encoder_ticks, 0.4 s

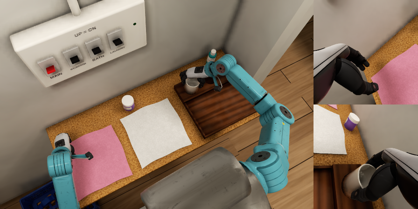R joints 38 49 -28 87 74 -65 -32, 532 -322 87, 1 1 -100, 71 70 1, 60, tips 16 8 125, 21 83 125, 4 84 125. L joints 26 23 -5 125 20 -103 17, 475 267 164, 0 0 -100, -100 0 0, 46, tips 15 -16 125, 21 -78 125, 4 -77 125. Torso joints 323. Base. Camera 86 98 1214, 35 -19 -92, -46 -89 0
2484,2605,1732,3036,2892,1308,1684,60,16,8,125,21,83,125,4,84,125,2342,2305,1990,3471,2279,873,2243,46,15,-16,125,21,-78,125,4,-77,125,323,0,0,2048

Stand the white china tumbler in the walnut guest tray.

2490,2608,1733,3041,2894,1298,1691,69,16,3,125,21,88,125,4,89,125,2342,2305,1990,3471,2279,873,2243,47,15,-16,125,21,-77,126,4,-78,126,323,0,0,2048
